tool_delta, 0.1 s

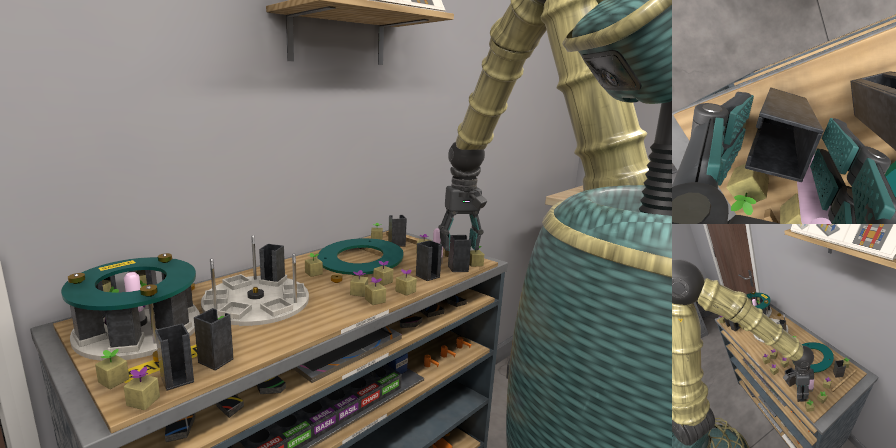R 325 393 1176, 0 100 0, -100 0 -4, 64. Base. Camera 1362, 0 28 96, 100 0 0

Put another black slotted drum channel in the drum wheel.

R500500500500500500475 B500500500
